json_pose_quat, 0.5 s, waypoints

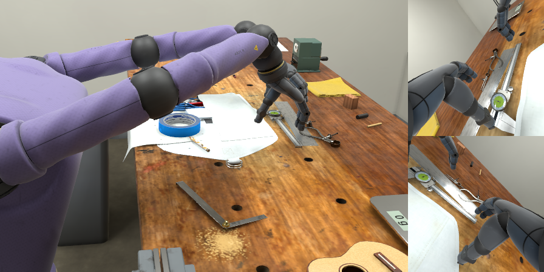R 733 -51 963, -18 1 -98, 98 0 -18, 83, tips 17 -11 104, 26 92 107, 7 92 107. L 805 130 951, 16 -12 -98, -78 60 -20, 83, tips 17 11 104, 26 -92 107, 7 -92 107. Camera 375 -1072 1392, 16 90 -40, 99 -16 3
{"right": {"position": [0.733, -0.051, 0.963], "rotation": [0.065, -0.703, -0.706, 0.060], "gripper": 0.083, "thumb": [0.017, -0.011, 0.104], "index": [0.026, 0.092, 0.107], "middle": [0.007, 0.092, 0.107]}, "left": {"position": [0.805, 0.130, 0.951], "rotation": [0.046, -0.441, 0.892, -0.088], "gripper": 0.083, "thumb": [0.017, 0.011, 0.104], "index": [0.026, -0.092, 0.107], "middle": [0.007, -0.092, 0.107]}}

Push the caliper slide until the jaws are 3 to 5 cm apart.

{"right": {"position": [0.726, -0.044, 0.940], "rotation": [0.065, -0.702, -0.707, 0.059], "index": [0.026, 0.092, 0.106]}, "left": {"position": [0.803, 0.132, 0.943], "gripper": 0.064, "thumb": [0.017, 0.000, 0.106], "index": [0.026, -0.080, 0.107], "middle": [0.007, -0.080, 0.107]}}
